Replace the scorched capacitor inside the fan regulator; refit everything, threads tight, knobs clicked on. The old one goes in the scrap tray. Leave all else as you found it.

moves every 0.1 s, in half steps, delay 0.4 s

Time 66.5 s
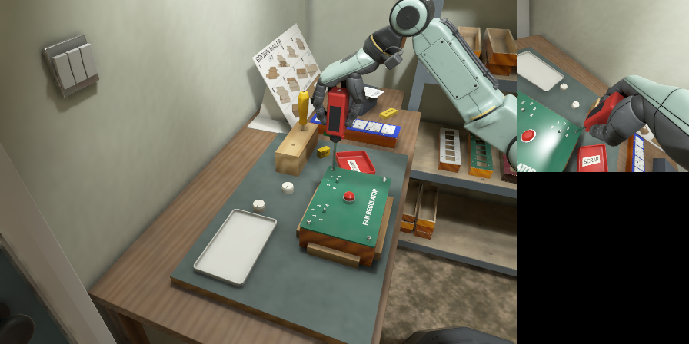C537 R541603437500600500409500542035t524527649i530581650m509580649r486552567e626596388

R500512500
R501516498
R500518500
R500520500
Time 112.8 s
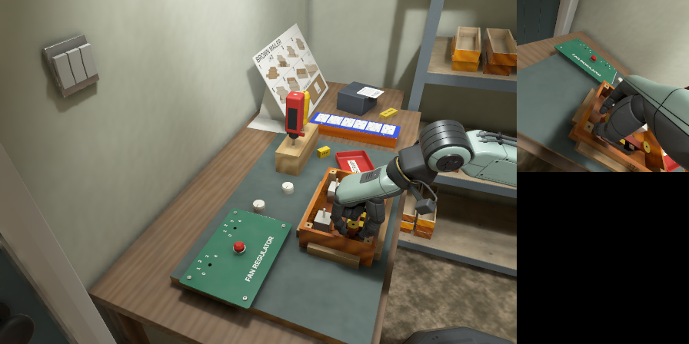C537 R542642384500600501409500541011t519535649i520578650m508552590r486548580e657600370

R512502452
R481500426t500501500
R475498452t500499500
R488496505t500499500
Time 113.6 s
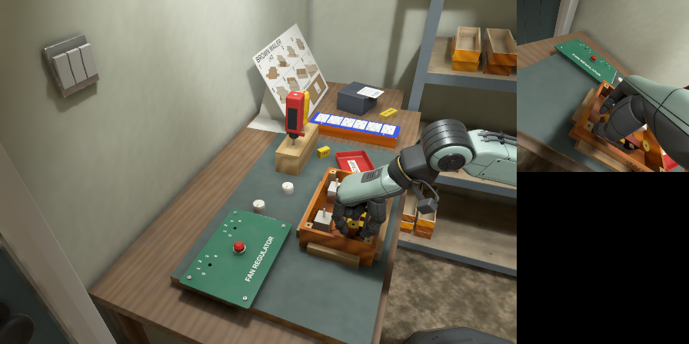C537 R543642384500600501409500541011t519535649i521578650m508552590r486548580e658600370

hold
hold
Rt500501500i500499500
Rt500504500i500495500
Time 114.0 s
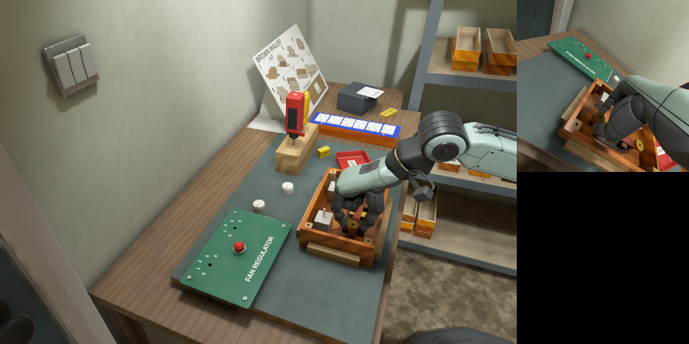C537 R544642389500600500409500541012t519534649i521577650m508552590r486548580e657600369

Rt500505500
Rt500502500i500499500
Rt501504498i501495498m500500499r500500499
Rt501509497i501490497m500500496r500500497
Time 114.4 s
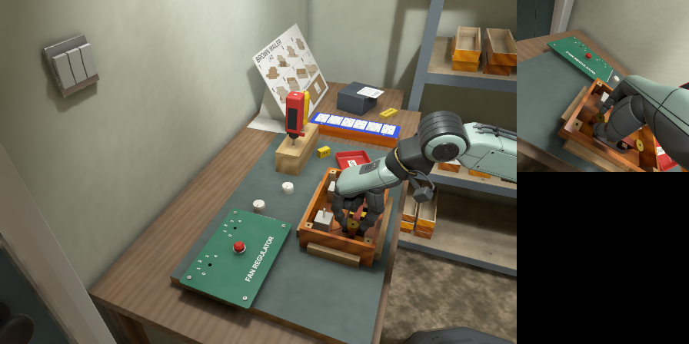C537 R544642389500600500409500541011t519535649i521577650m508552590r486548580e657600369

Rt501513496i502486496r500500496
R500500500500496500500i502488496m500500496
R500500500500488500500m500500496r500500497
R500500500500484500500t502513497m500500496r500500497
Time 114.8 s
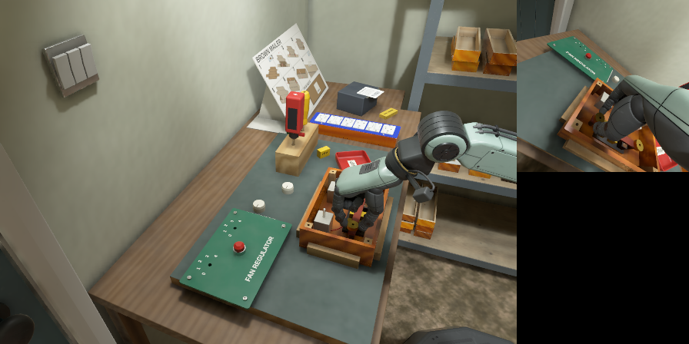C537 R544641389500600500409500541008t519536649i521575650m508553589r486548579e657600370

R500498500500484500500m500500496r500500497
R500498500500484500500m500500496r500501497
R500498500500484500500t502512497m500500496r500501497
R500498500500486500500
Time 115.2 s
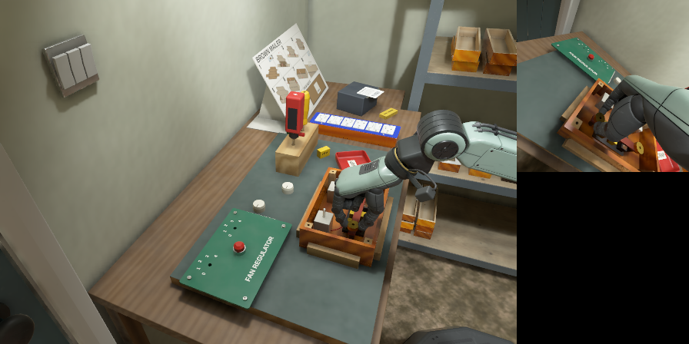C537 R544642389500600500407500536007t519537648i521574650m508553584r486548575e657600369

R500498500500484500500m500501497r500501497
R500496500500486500500
R500494500500490500500
R500488500m500500499r500502499
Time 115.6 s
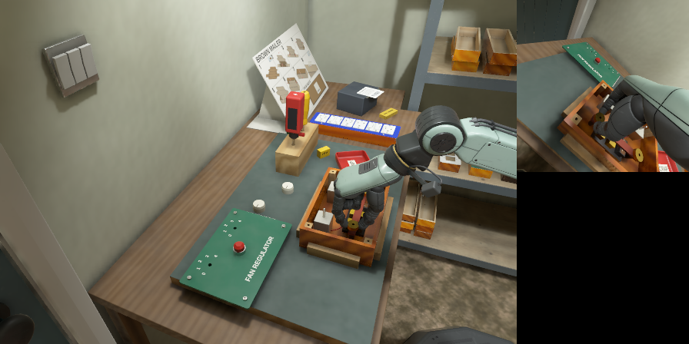C537 R544641389500600500403500524007t519537648i521574650m509553579r486549571e657600369

R500480500
R500484500498500499500
hold
hold
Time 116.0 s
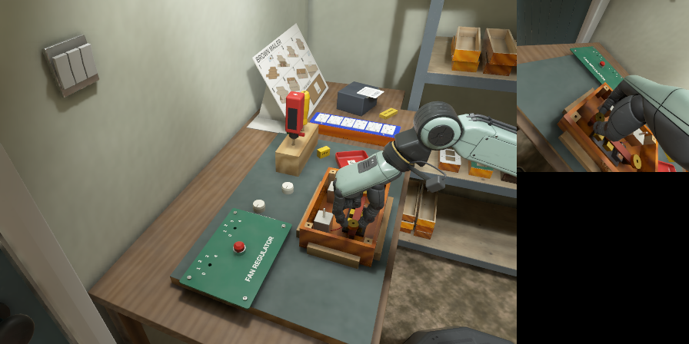C537 R544640389500600501401500515008t520537648i521574650m509554576r486550568e657601369

hold
hold
R490468505
R474442515500504500500
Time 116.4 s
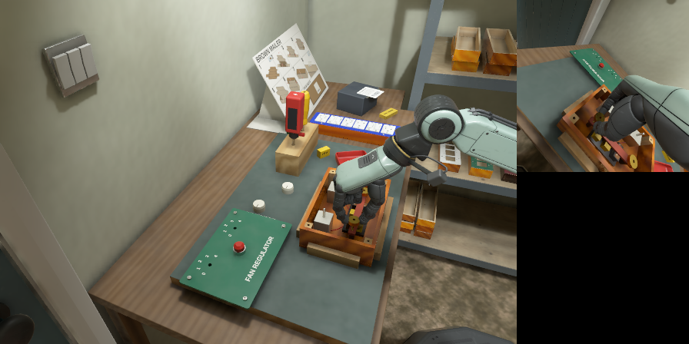C537 R544638389501600500401501515008t520537648i521574650m509554576r486552568e656601369

R446458533500512500500
R420486548500520500500
R409498554500522500500
R410500557502522501500
R411504556502522501500
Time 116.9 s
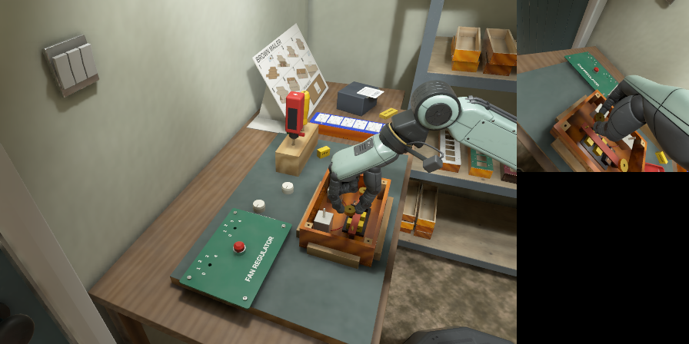C537 R540630391500600500402500517008t520537648i521574650m509554576r486552568e651601370

R416512552502522501500
R435544539502514504500
R455576525
R476580513
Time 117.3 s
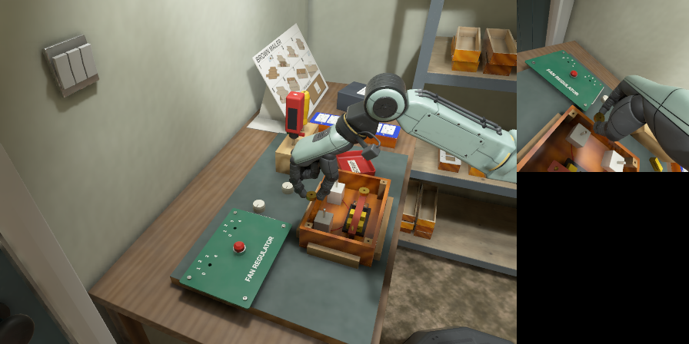C537 R520630403501600500406501534008t520537648i521574650m509554576r486552568e632599376

R488568505
R496552502
R500536500
R500520500
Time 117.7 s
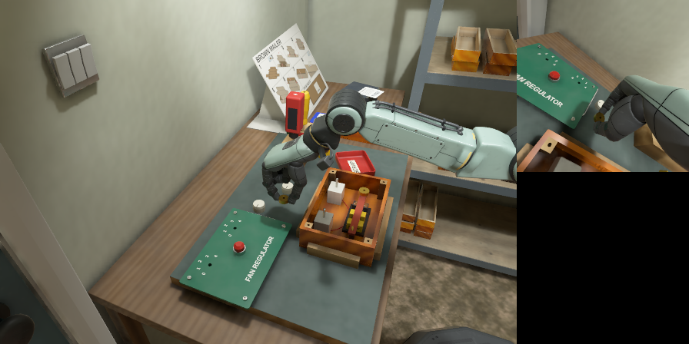C537 R507641411500600500409501541008t520537648i521574650m509554576r486552568e619595379

R500506500500500500500
R501500498
hold
hold
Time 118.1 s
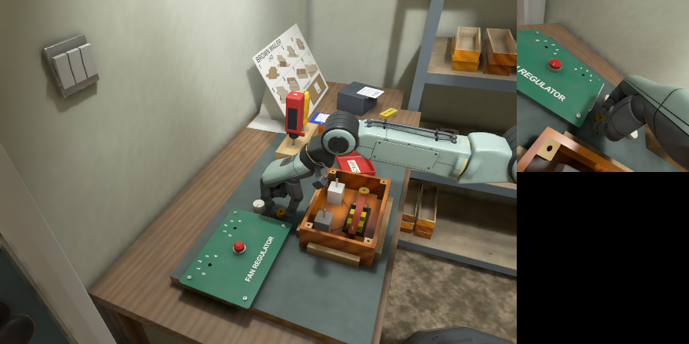C537 R506651412500600500409500541008t520537648i521574650m509554576r486552568e618595380

hold
Rt501506499i501494499
Rt500499500i500499500
Ri500501500
hold
Rt500500499i500501500
Rt500499500i500501500
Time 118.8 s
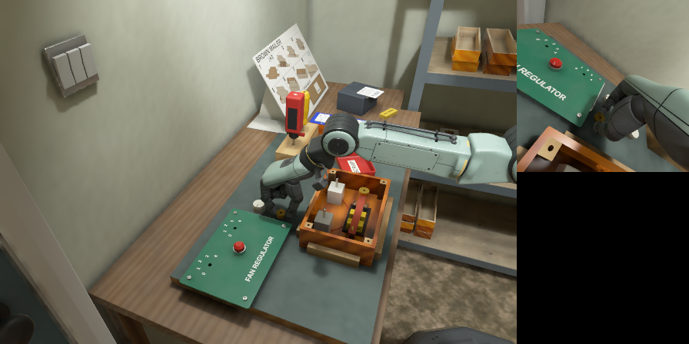C537 R506652412500600500409500541008t520537649i521574650m509554576r486552568e618595380

Rt500496500i499504500
hold
Rm500499503r500499502
Rm500499507r500497507
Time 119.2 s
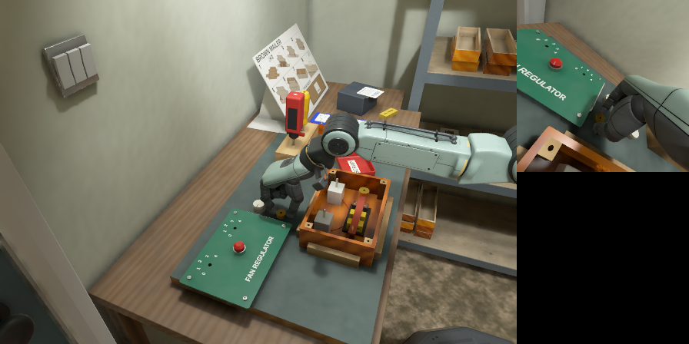C537 R506652412500600500409500541011t519535648i521576650m509554576r486552568e618595380

Ri500501500m500498509r500497508
Rm500500505r500498508
R500482500m499500503r500499505
R500452500m499500503
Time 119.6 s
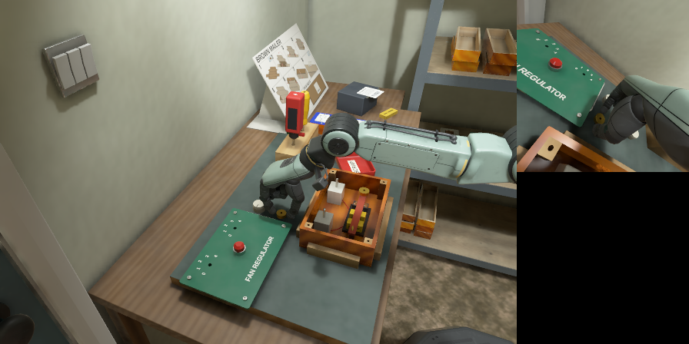C537 R506652412500600500409500541016t519532648i520580650m509553576r486552568e618595380

R504424501r500500502
R512408502m500500503
R535420506500504500500m500500503
R568450510500512500500m500501502
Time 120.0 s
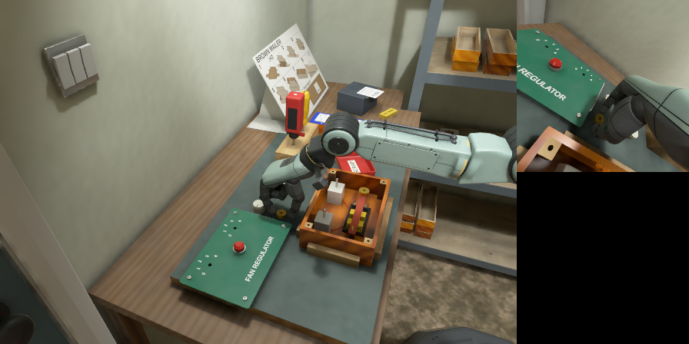C537 R506650412500600500409500541016t519531648i520581650m508552584r486548578e618595380

R593478514498516499500m500501502
R604494517500516497500m500501501
R604500517500514497500
R604502517498514499500
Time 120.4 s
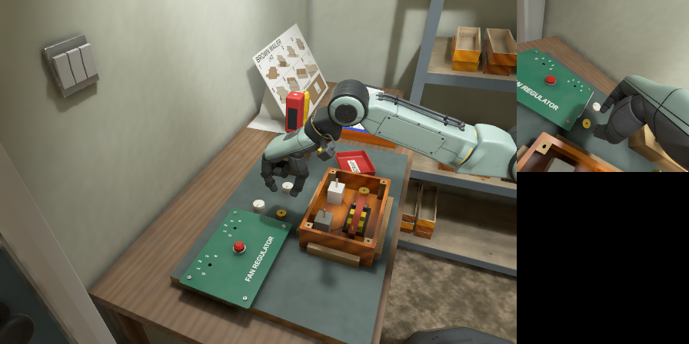C537 R510633412499600500409499542016t519531648i520581650m508551588r486548580e620596380

R604506517500516497500
R605508516501516498500
R590522508501512498500
R562548498500506497500
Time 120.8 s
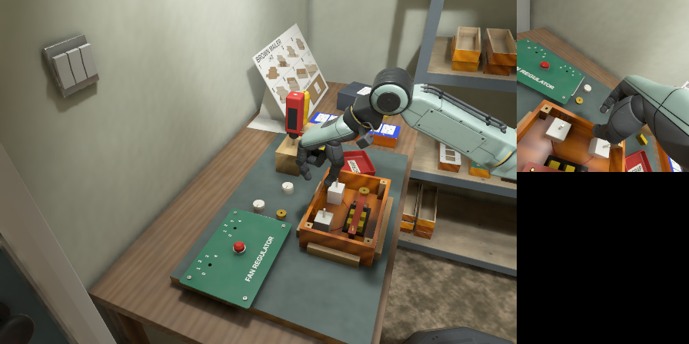C537 R531629416499600500415499552016t519531648i520581650m508552589r486548580e636600376

R534558494
R513552498
R503534500
R501514498
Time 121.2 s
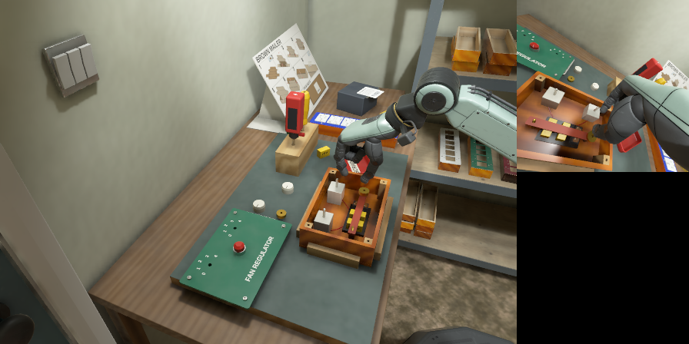C537 R553631418499600500421499561016t519531648i520581650m508552589r486548580e654601369

hold
hold
hold
Rt500503500i500496500
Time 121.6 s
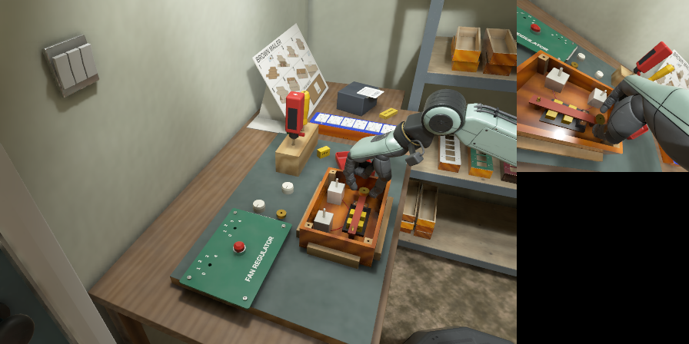C537 R557642418500600500421500562016t519531648i520581650m508552590r486548580e660600366

Rt500504500i500495500
Rt500504500i500494500
Rt500504500i501494500
Rt500499500i501494500
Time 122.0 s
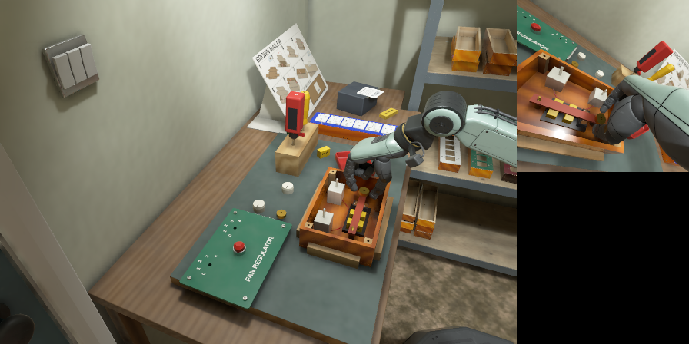C537 R557642417500600500421500562016t519531648i520581650m508552590r486548580e660600366

Rt500502499i500496499
Rt501510497i502490496m500500497r500500497
Rt502518495i503484494m500499496r500500496
R500500500500494500500t502519495i503482494m500500496
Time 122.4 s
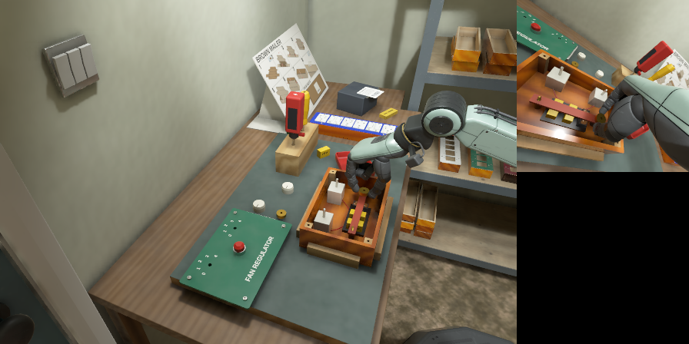C537 R557642417500600500421500562010t520535649i521576651m508552590r486548580e660600366

R500500500500480500500m500500496r500500497
R500498500500472500500m500500496r500500497
R500500500500468500500m500500496r500500497
R500500500500468500500m500500496r500501497
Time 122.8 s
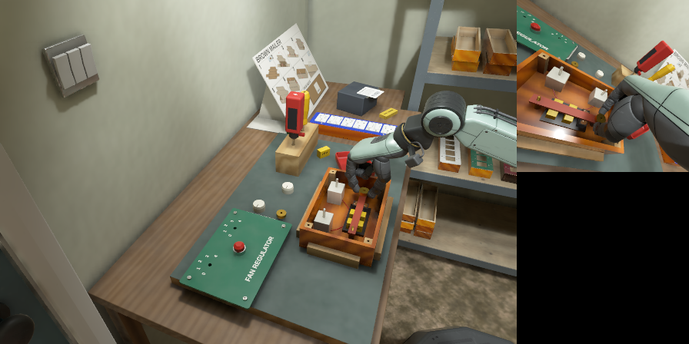C537 R557643418500600500421500562008t520536648i521573650m508552587r486548577e660600366

R500500500499468502500m500500496r500501497
R500500500499468502500
R500500500500470500500m500500497r500501497
R499500502500476500500
